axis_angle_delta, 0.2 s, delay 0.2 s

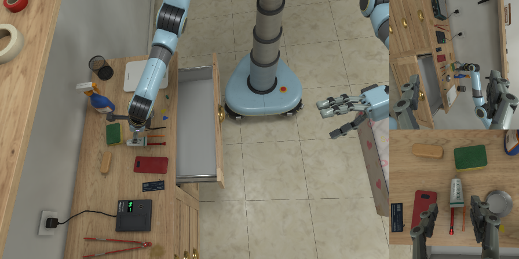R 575 -585 928, 2 -44 -90, -100 -5 0, 57. L 696 37 1208, 21 -91 -36, -21 -40 89, 104. Camera 950 -179 1878, -36 -16 -92, 0 99 -17

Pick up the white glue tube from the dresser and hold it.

right position: 0.0 0.0 -3.7; rotation: -0.25 -0.84 0.47 0.1
left position: 0.0 0.0 -3.7
